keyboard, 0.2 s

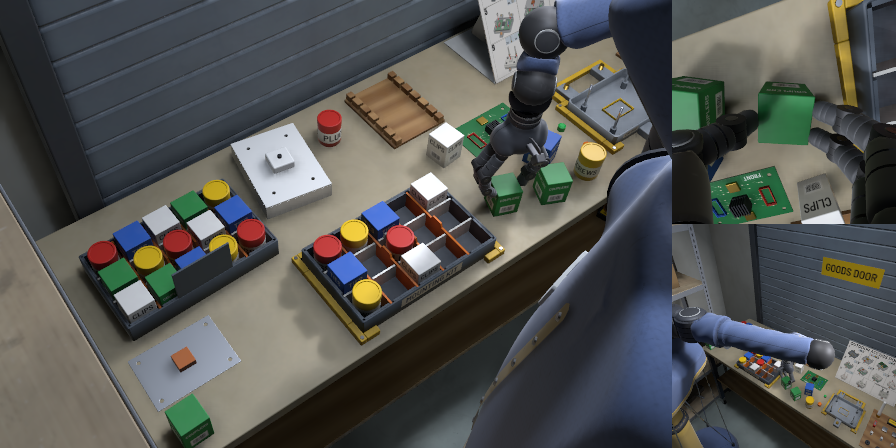R 354 1194 1029, -1 100 -1, -97 -1 -26, 51, tips 0 -36 176, 15 37 177, -15 37 178. Base. Camera 1268, 0 79 61, 100 0 0

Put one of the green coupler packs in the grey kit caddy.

> a1 x16 thumb 0 2 0 index 0 -3 0 middle 0 -2 0
